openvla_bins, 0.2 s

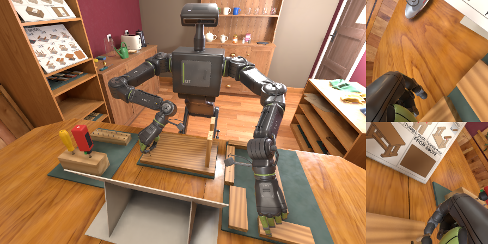R -160 138 818, -19 80 57, -67 32 -67, 0, tips 17 37 106, 19 53 108, 6 43 67, -10 41 59, -21 40 54. L 262 302 550, 33 83 46, 25 -54 80, 46, tips 15 -5 124, 15 -88 126, 6 -43 74, -10 -40 66, -21 -39 59. Base. Camera 1397, 0 -83 -56

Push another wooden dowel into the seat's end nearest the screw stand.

127 129 129 128 128 128 0 128 128 128 128 128 128 128 128 128 128 128 128 128 128 128 127 128 128 128 128 128 120 128 128 128 128 128 128 128 128 128 128 128 128 128 128 128 128 128 128
